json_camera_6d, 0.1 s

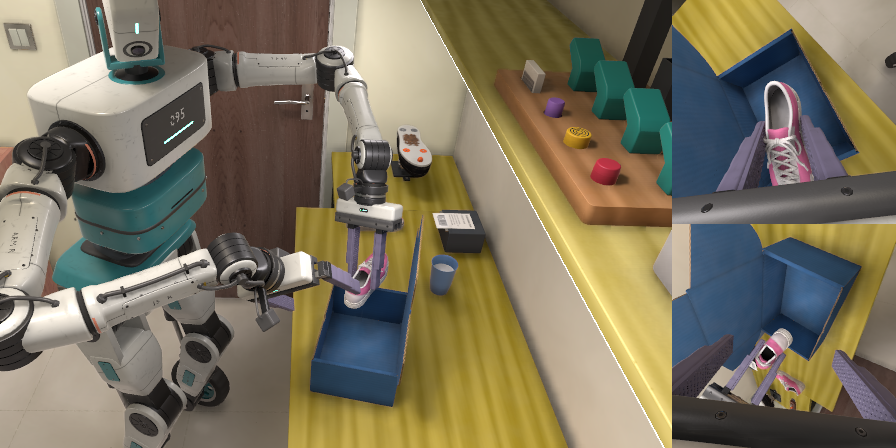R -28 130 1034, 48 31 82, -87 28 40, 128. L 57 116 1176, -6 97 22, -87 -16 47, 42. Base. Camera 974, 6 -80 -60
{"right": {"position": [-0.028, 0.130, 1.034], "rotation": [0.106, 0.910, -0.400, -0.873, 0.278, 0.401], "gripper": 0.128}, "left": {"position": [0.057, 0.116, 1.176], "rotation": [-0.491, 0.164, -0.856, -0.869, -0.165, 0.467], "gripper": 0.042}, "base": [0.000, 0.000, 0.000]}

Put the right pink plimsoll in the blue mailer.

{"right": {"position": [-0.028, 0.130, 1.034], "rotation": [0.107, 0.911, -0.399, -0.873, 0.278, 0.401], "gripper": 0.128}, "left": {"position": [0.067, 0.161, 1.147], "rotation": [-0.314, 0.186, -0.931, -0.949, -0.032, 0.314], "gripper": 0.034}, "base": [0.000, 0.000, 0.000]}
